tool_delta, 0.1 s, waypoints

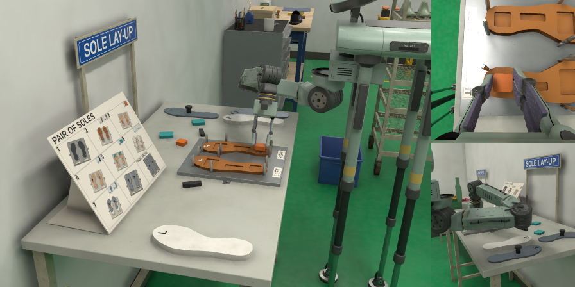R 176 651 1507, -13 91 -40, -98 -4 21, 37. Base. Camera 712, 1 40 92, 100 -1 0

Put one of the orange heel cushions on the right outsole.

R494497505500500501489 B500500500
